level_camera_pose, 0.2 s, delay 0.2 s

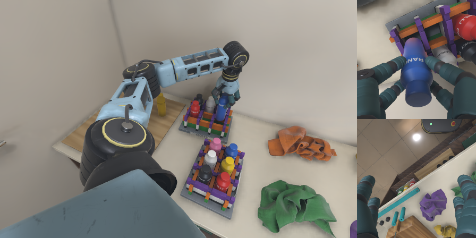R 421 291 -180, 0 100 0, -47 0 88, 112, tips 19 -66 131, 19 66 131, -19 66 131, -19 -66 131. L 195 439 545, 6 98 17, -72 -7 69, 24, tips 19 19 130, 19 -21 130, -19 -20 131, -19 20 131. Base. Head 62 45. Camera 1521, 0 71 71, 100 0 0
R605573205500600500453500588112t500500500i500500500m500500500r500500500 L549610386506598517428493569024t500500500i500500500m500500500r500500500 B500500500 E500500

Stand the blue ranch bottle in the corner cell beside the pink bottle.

L549623386507598517428493569009t500488496i501521492m501522491r501479492
